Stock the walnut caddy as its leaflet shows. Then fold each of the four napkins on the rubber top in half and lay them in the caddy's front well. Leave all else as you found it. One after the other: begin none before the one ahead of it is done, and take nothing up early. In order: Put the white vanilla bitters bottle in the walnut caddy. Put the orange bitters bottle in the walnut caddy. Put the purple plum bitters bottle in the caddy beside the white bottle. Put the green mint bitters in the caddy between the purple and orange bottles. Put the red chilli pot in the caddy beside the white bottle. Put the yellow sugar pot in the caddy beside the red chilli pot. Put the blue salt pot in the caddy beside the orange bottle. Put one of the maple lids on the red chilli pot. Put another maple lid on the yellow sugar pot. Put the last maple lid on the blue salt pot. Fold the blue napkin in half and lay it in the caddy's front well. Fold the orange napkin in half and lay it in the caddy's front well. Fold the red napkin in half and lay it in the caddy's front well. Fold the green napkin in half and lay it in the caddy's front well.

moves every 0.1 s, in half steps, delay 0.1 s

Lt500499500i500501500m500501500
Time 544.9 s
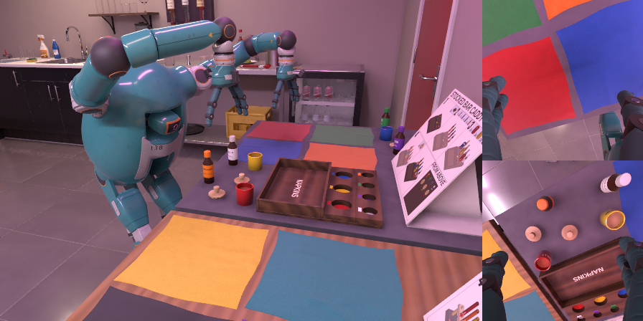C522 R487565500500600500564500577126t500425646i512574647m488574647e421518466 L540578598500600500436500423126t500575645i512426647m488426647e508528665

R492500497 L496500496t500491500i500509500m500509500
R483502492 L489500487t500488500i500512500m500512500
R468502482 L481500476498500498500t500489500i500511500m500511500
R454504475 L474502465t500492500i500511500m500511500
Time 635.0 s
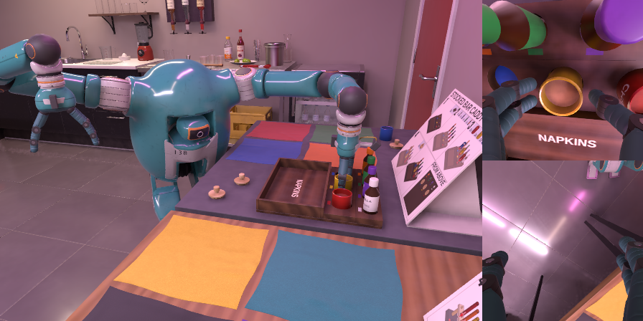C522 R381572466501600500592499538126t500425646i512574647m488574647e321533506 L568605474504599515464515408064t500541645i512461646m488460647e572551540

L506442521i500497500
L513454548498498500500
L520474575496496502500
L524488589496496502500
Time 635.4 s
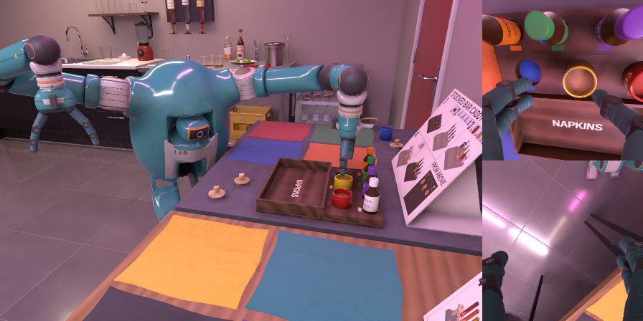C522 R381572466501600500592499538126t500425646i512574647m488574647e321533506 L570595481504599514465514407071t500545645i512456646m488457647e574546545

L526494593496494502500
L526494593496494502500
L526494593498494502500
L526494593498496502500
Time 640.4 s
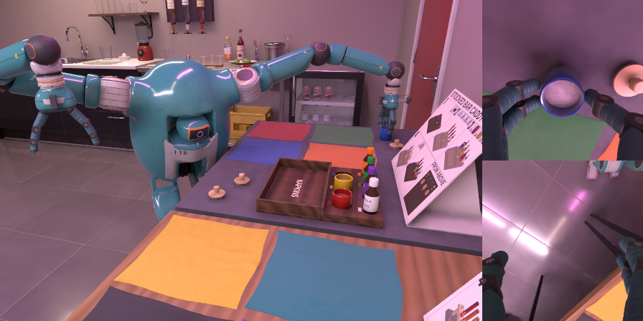C522 R381572466501600500592499538126t500425646i512574647m488574647e321533506 L645609594500600500495500400049t500533645i512467646m488468647e574533608

Lt500498500i500505500m500505500
Lt500501500i500505500m500505500
Lt500495499i500503500m500503499
Lt500489497i500505498m500506498
Lt500484496i500508498m500508498
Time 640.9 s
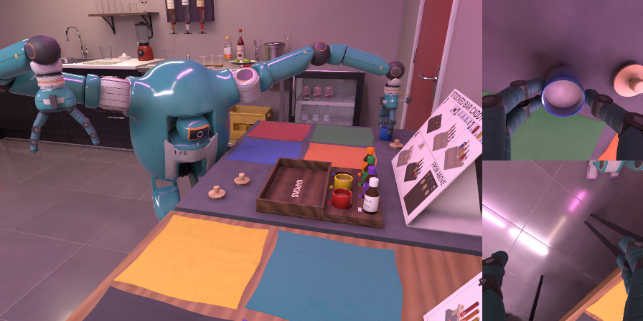C522 R381572466501600500592499538126t500425646i512574647m488574647e321533506 L645609594500600500495500400044t500532646i512471647m488472647e574533608

Lm500509498
Li500510498m500510498
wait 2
L500488500
L498472500
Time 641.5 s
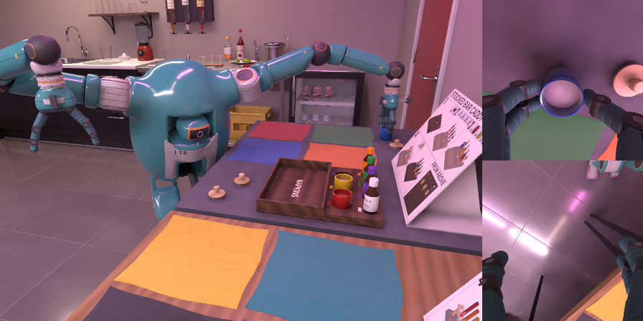C522 R381572466501600500592499538126t500425646i512574647m488574647e321533506 L645609594500600500495500400042t500530645i512471646m488471646e574533608

L496454500
L492446495
L480454482500502500500e485488523
L467468468500504500500e481488530
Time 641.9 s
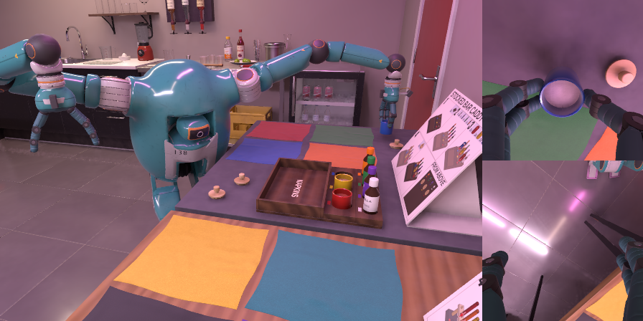C522 R381572466501600500592499538126t500425646i512574647m488574647e321533506 L645600594500600500495500400042t500530645i512471646m488471647e572531610

L454484457500504500500
L447494450500504502500
L445498448500506502500
L445498448500506500500
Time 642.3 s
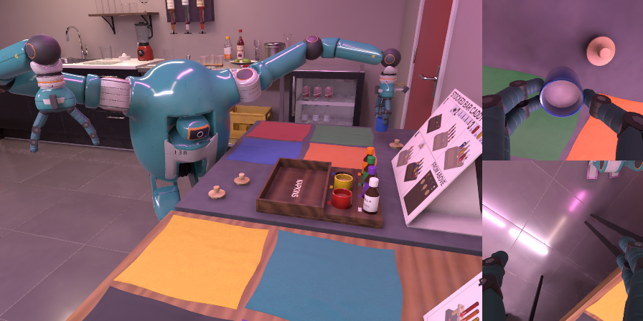C522 R381572466501600500593499538126t500425646i512574647m488574647e321533506 L635596585500600501492501400042t500530645i512471646m488471647e568528616

L445500448500506500500
L445500448500506502500
L446498446498506502500e493498509
L445498448e495500510
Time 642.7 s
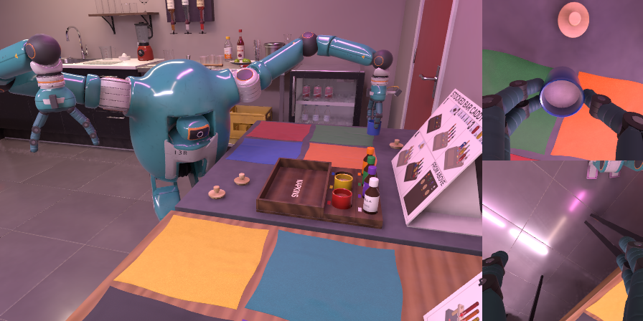C522 R381572466501600500592499538126t500425646i512574647m488574647e321533506 L623596574500600501487501401042t500530645i512471646m488471647e565525619

L443498448500504500500
L444500446500506500500
L446500446500506502500
L445498448500506502500
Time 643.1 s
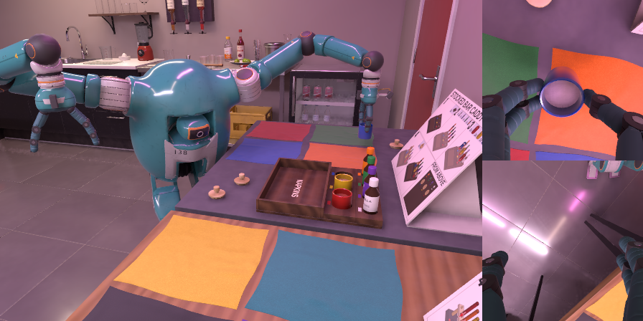C522 R381572466501600500592499538126t500425646i512574647m488574647e321532506 L611596563501600500483501401042t500530645i512471646m488471647e564524620

L445498448500506500500
L445500448500506500500
L443500448500506502500e514512485
L444498446500506502500
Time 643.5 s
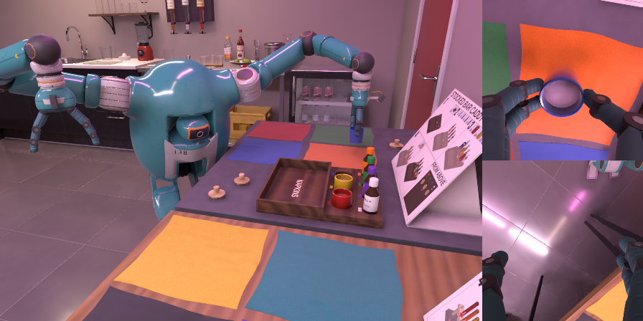C522 R381572466501600500592499538126t500425646i512574647m488574647e321533506 L599596552501600501479501402042t500530645i512471646m488471647e565524617

L446498446
L445498448498504500500
L445500448498506500500
L448500444500506500500
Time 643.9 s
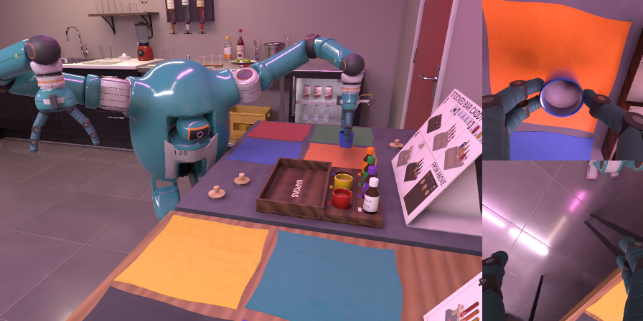C522 R381572466501600500593499538126t500425646i512574647m488574647e321533506 L588595542500600501476501403042t500530645i512471646m488471647e569527612

L454500441500506502500
L461500435500506502500
L465502432500506500500
L469502430500506500500
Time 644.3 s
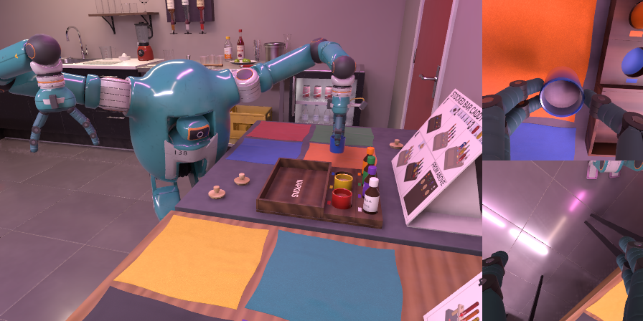C522 R381572466501600500592499538126t500425646i512574647m488574647e321533506 L576595528500600500471500404042t500530645i512471646m488471647e575531602

L471500430500506500500
L471502430500506500500
L473502431498504500500e512520427
L475502437498504500500
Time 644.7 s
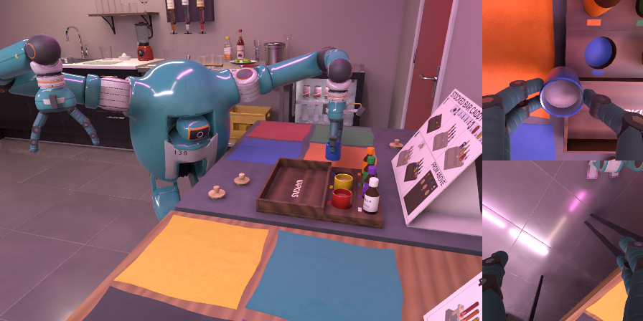C522 R381572466501600500592499538126t500425646i512574647m488574647e321533506 L569596513500600501467501406042t500530645i512471646m488471647e580538587

L481500452498504500500
L487502468
L494498483500502500500
hold
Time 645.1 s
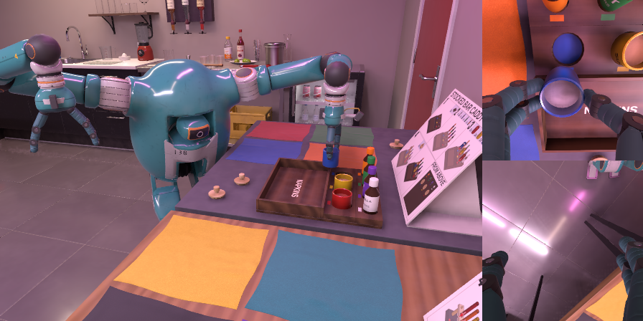C522 R381572466501600500592499538126t500425646i512574647m488574647e321533506 L565596502500600500464500407042t500530645i512471646m488471647e581541575

L500500500
hold
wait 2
L508500497
L519502494
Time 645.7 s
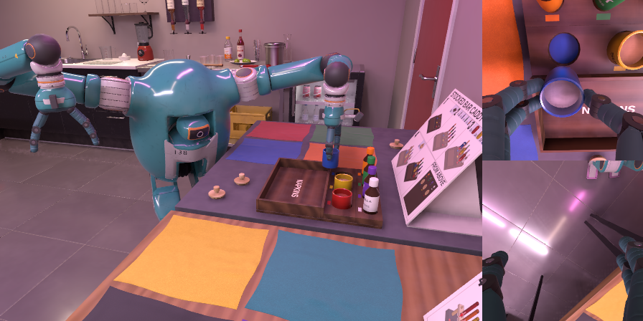C522 R381572466501600500592499538126t500425646i512574647m488574647e321533506 L565596501500600500464500407042t500530645i512471646m488471647e581541574

L529504489
L538506486
L538512484
L532516487
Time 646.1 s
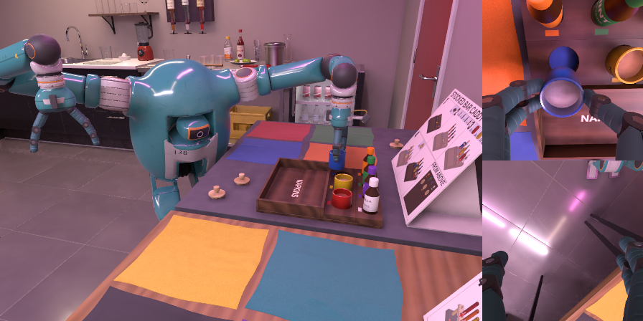C522 R381572466501600500592499538126t500425646i512574647m488574647e321533506 L571597499500600500464500407042t500530645i512471646m488471647e581542573

L517518494
L506518499
L500512500
hold
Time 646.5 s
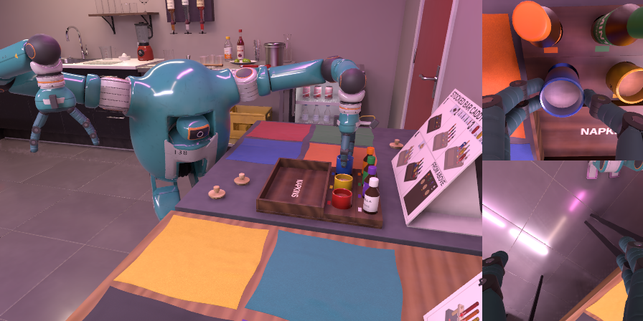C522 R381572466501600500592499538126t500425646i512574647m488574647e321533506 L575601497500600500464500407042t500530645i512471646m488471647e581544572

hold
hold
L500502500
L500506500
L500508500
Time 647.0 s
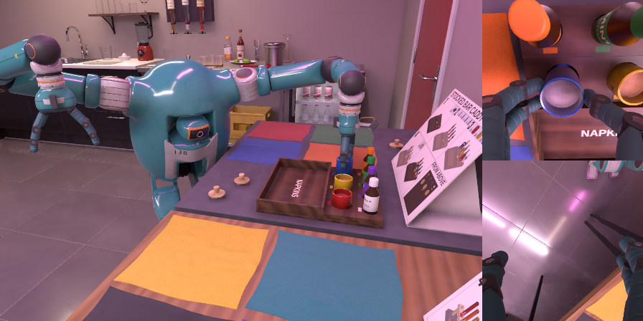C522 R381572466501600500593499538126t500425646i512574647m488574647e321533506 L575602497500600500464500407042t500530645i512471646m488471647e581544572

L500508500
L500510500
L500510500
L500510500
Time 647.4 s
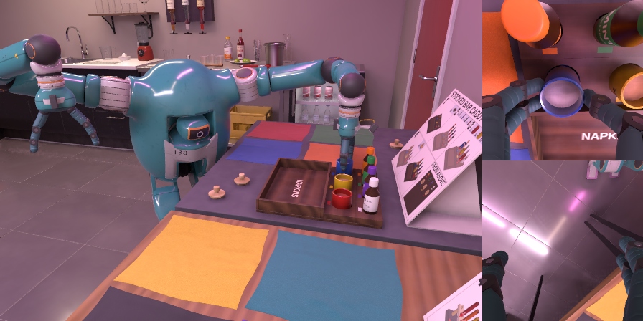C522 R381572466501600500592499538126t500425646i512574647m488574647e321533506 L575604497500600500464500407042t500530645i512471646m488471647e581544572

L500510500
L500510500
L500508500
L500508500
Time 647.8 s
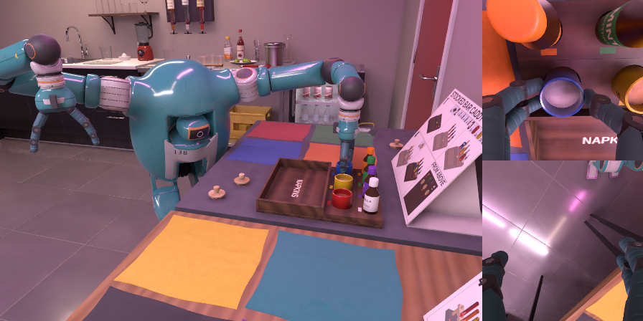C522 R381572466501600500592499538126t500425646i512574647m488574647e321533506 L575606497500600500464500407042t500530645i512471646m488471647e581545572

L500510500
L500500500
L500498500
hold
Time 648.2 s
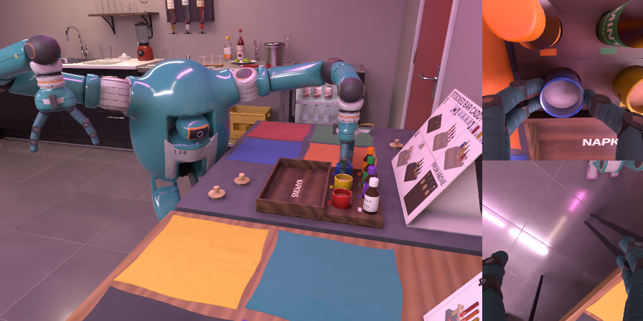C522 R381572466501600500592499538126t500425646i512574647m488574647e321533506 L575607497500600500464500407042t500530645i512471646m488471646e581545572

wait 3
Lt500490498i500508498m500508498
Lt500497500i500503500m500503500
Lt500501500i500499500m500499500
Lt500502500i500498500m500498500
Lt500503500i500496500m500496500
Lt500504500i500496500m500496500
Lt500508500i500492500m500492500
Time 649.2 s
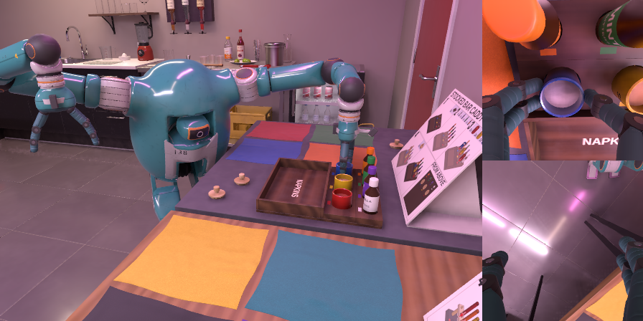C522 R381572466501600500592499538126t500425646i512574647m488574647e321533506 L575607497500600500464500407047t500533645i512469646m488469647e581545572

Lt500506500
hold
Li500498500
Lt500501500
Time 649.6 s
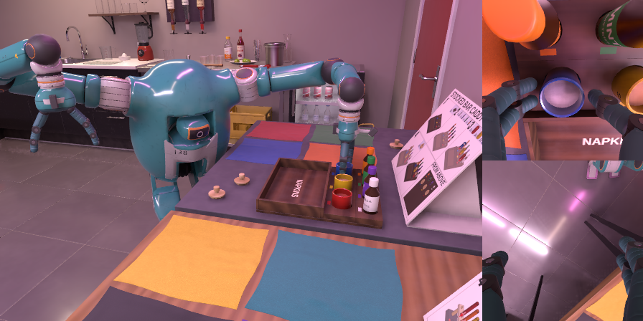C522 R381572466501600500592499538126t500425646i512574647m488574647e321533506 L575607497500600500464500407061t500539645i512461646m488462647e581545572

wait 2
L500486500t500495500i500505500m500505500
L498468500
L492450499500502500500t500495500i500505500m500505500
L480444496t500495500i500505500m500505500
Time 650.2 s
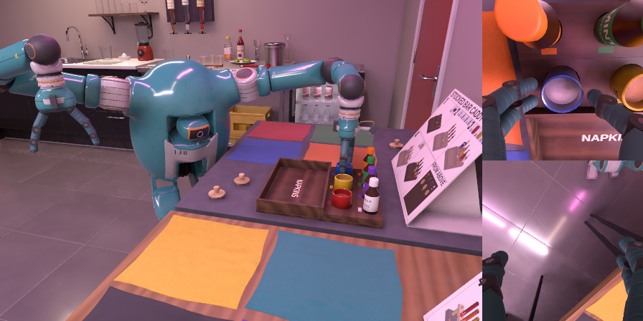C522 R381572466501600500592499538126t500425646i512574647m488574647e321533506 L575604497500600500464500407056t500537645i512464647m488464647e581544572

L453460489500506500500t500495500i500505500m500505500
L427484484500508500500t500499500i500501500m500501500
L416498481502510500500t500495499i500504499m500504499
L410502480502510500500t500498500i500502500m500502500
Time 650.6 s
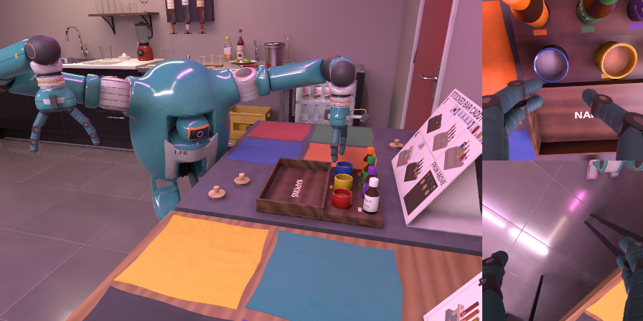C522 R381572466501600500593499538126t500425646i512574647m488574647e321533506 L567595496500600500461500408046t500532646i512469647m488469647e580543569

L408502478500510500500t500495499i500504499m500504499
L408502480500510502500t500500501i500501500m500501500e490504449
L408504480500510502500t500501500e486500446
L410504480500510500500
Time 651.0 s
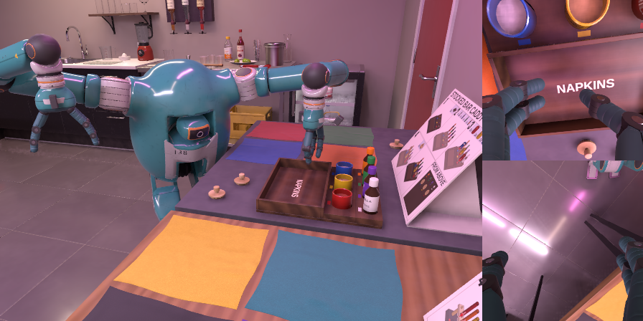C522 R381572466501600500592499538126t500425646i512574647m488574647e321533506 L545596491500600500453500412040t500528645i512472646m488472646e578545558

L410504480500510500500
L408502480500510502500
L408502478500510502500
L408504478500512500500
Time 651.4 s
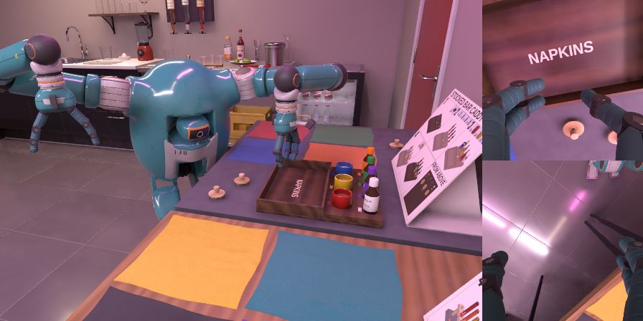C522 R381572466501600500592499538126t500425646i512574647m488574647e321533506 L526596487500600500447500415042t500530645i512471646m488471646e573546544

L408504480500512500500
L410502480500510500500
L410502480500510502500
L410504480500510502500
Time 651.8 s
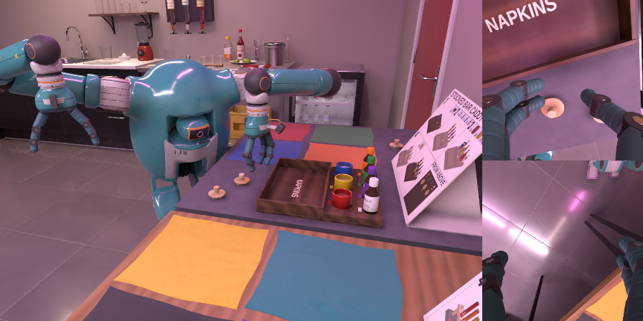C522 R381572466501600500592499538126t500425646i512574647m488574647e321533506 L506597483501600500440501420042t500530645i512471646m488471646e564548529

L408504480500510500500e438496439
L410504480500510500500
L421512483500508502500
L439522487500506502500
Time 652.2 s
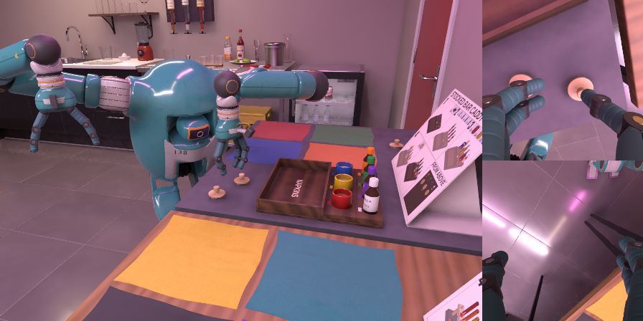C522 R381572466501600500593499538126t500425646i512574647m488574647e321532506 L486598479501600501434501425042t500530645i512471646m488471646e550548516

L467530492498504500500
L490532497
L500522500
hold
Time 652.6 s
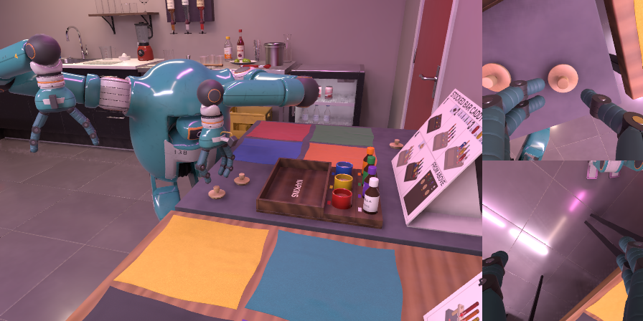C522 R381572466501600500592499538126t500425646i512574647m488574647e321532506 L477603478501600500432500427042t500530645i512471646m488471646e544551511

hold
hold
L500506498
L500510498t500496499i500502500m500503500
L498516498t500497500
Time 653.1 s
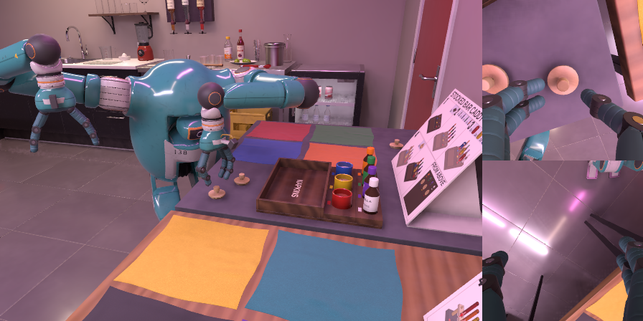C522 R381572466501600500592499538126t500425646i512574647m488574647e321532506 L477604478500600500432500427042t500530645i512471646m488471646e544552511

L498522498m500502500
L498524500t500493499i500506499m500505499
L500524500t500499500i500500501m500501500
L500520500t500495499i500504500m500504500
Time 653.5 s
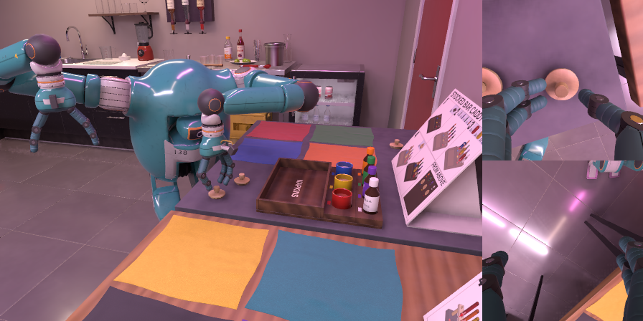C522 R381572466501600500593499538126t500425646i512574647m488574647e321532506 L477609477500600500432500427036t500527645i512474646m488474646e544554511

L500512500t500502501i500499501m500499501
L500506500
L500502500i500499500
hold
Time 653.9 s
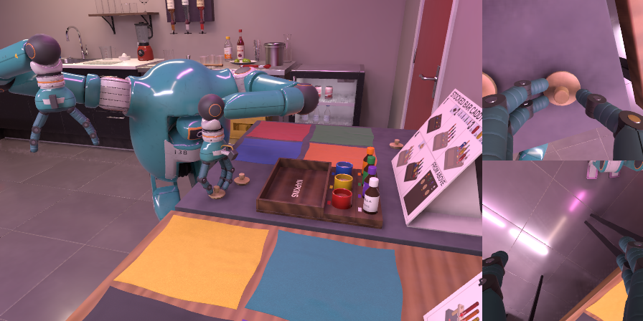C522 R381572466501600500593499538126t500425646i512574647m488574647e321532506 L477612477500600500432500427032t500525645i512475646m488476647e544556511

hold
Lt500495500i500505500m500505500
Li500504500
Lt500495500i500504500m500505500
Lt500495500i500505500m500505500
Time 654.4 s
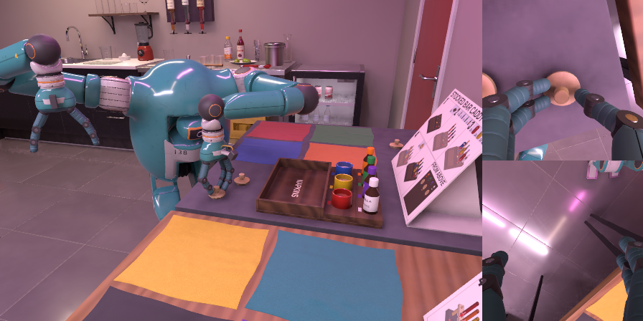C522 R381572466501600500592499538126t500425646i512574647m488574647e321532506 L477612477500600500432500427026t500522645i512478646m488479647e544556511

Lt500495500m500505500
Lt500495500i500504500m500505500
Lt500495500i500505500m500505500
Lt500495500m500505500
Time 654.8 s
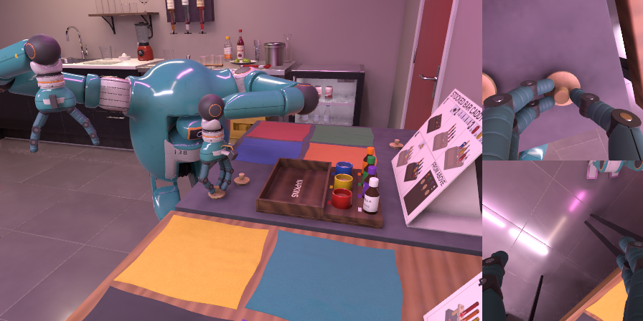C522 R381572466501600500592499538126t500425646i512574647m488574647e321532506 L477612477500600500432500427016t500516645i512483646m488484647e544556511

Lt500495500i500505500m500505500
Lt500501500i500505500m500506500
Lt500499500i500501500m500501500
Lt500495498i500503499m500503498
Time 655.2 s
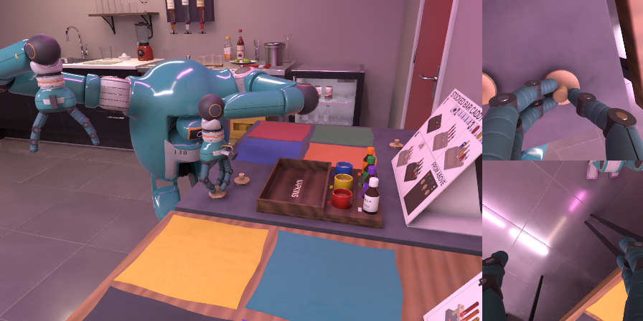C522 R381572466501600500592499538126t500425646i512574647m488574647e321532506 L477612477500600500432500427010t500515646i512487647m488488647e544556511

Lt500490496i500504498m500504497
Lt500489495i500506497m500507497
hold
Li500508497
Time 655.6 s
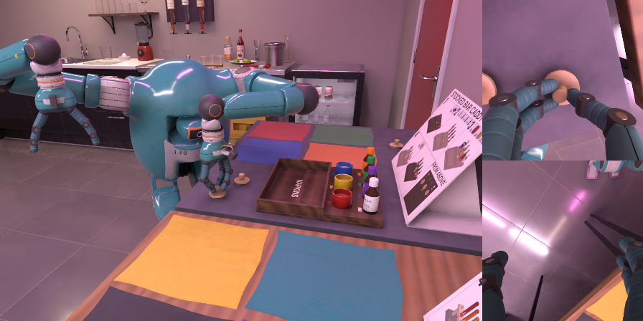C522 R381572466501600500592499538126t500425646i512574647m488574647e321532506 L477612477500600500432500427008t500512645i512486646m488489646e544556511

Lt500491497
hold
hold
L500486500
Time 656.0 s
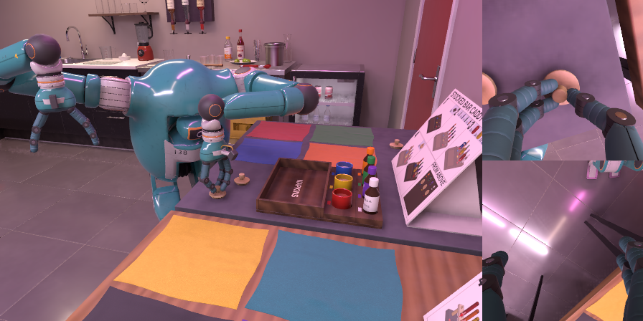C522 R381572466501600500592499538126t500425646i512574647m488574647e321532506 L477612477500600500432500427007t500512645i512486646m488489646e544556511

L500470500
L500450500
L504440498
L517440496
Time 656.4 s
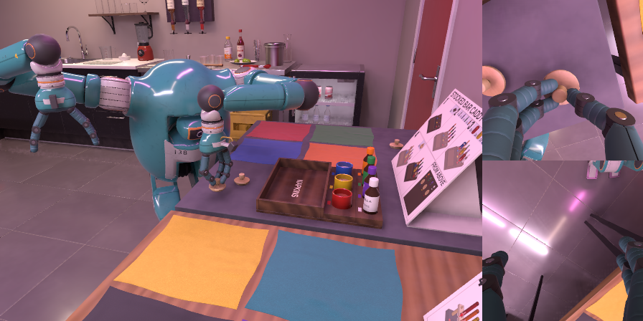C522 R381572466501600500592499538126t500425646i512574647m488574647e321532506 L477604477500600500432500427007t500512645i512486646m488489646e544553511

L531452493502498500500
L552470488500496500500
L568488485500496500500
L576496482500494500500
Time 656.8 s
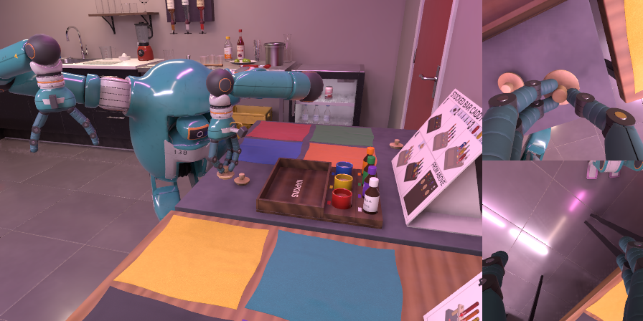C522 R381572466501600500592499538126t500425646i512574647m488574647e321532506 L486596475500600500433500426007t500512645i512486646m488489646e547548514

L578496482500494500500
L576496482500496500500
L578498482500496500500
L578498482500494498500
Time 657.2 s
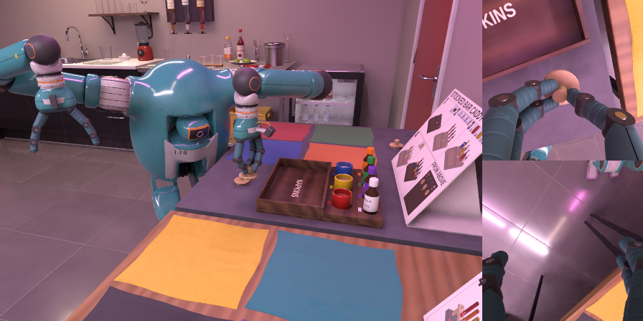C522 R381572466501600500592499538126t500425646i512574647m488574647e321532506 L502595471500600500436500423007t500512645i512486646m488489646e556548520

L578496482500494498500
L576496482500494500500
L578498482500494500500
L579498480500494500500
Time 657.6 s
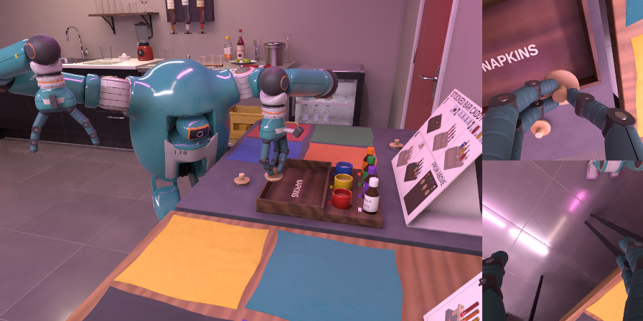C522 R381572466501600500592499538126t500425646i512574647m488574647e321532506 L519594466500600500439500420007t500512645i512486646m488489646e561548526

L579496480
L576496482498496498500
L576496482498494498500
L574498482500494500500
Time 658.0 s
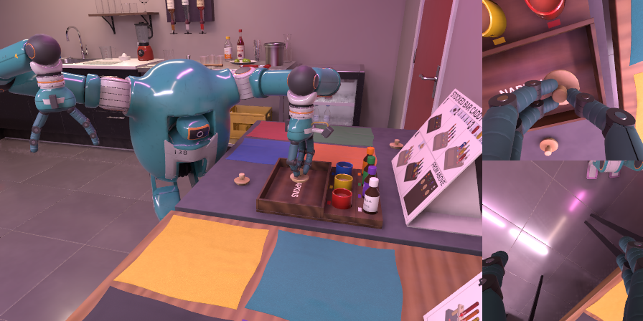C522 R381572466501600500592499538126t500425646i512574647m488574647e321532506 L536593462500600500442500418007t500512645i512486646m488489646e565548530

L570498484500494500500
L554498488
L535498492
L519498496
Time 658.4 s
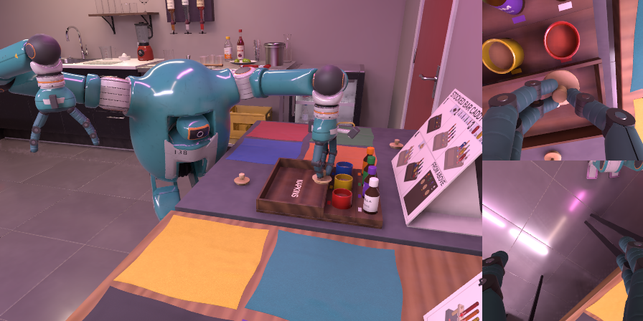C522 R381572466501600500592499538126t500425646i512574647m488574647e321532506 L548593459500600500445500416007t500512645i512486646m488489646e565547531

hold
L500500500
hold
L500500500500498500500
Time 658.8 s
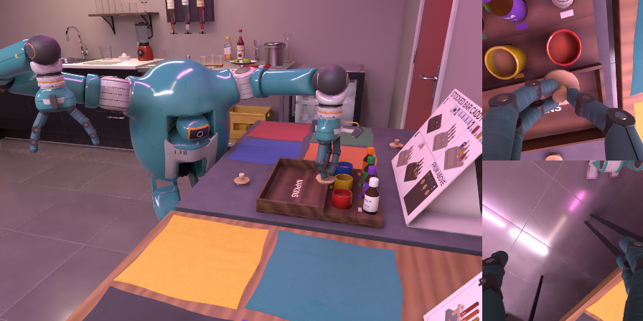C522 R381572466501600500592499538126t500425646i512574647m488574647e321532506 L551593458500600500445500417007t500512645i512486646m488489646e565547531

L507502495
L515502490500500500500
L524504483
L533504475
